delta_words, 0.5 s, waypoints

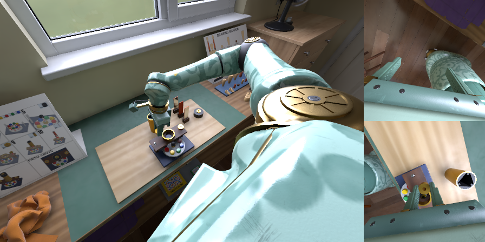R -98 477 358, -13 99 -6, -45 0 89, 26. L -308 653 -216, 0 100 0, 61 0 79, 110. Base. Head -52 49. Camera 1326, 0 76 65, 100 0 0

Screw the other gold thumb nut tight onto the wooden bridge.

R left 12 near 34 ccw 37 close 10 L right 0 B500500500
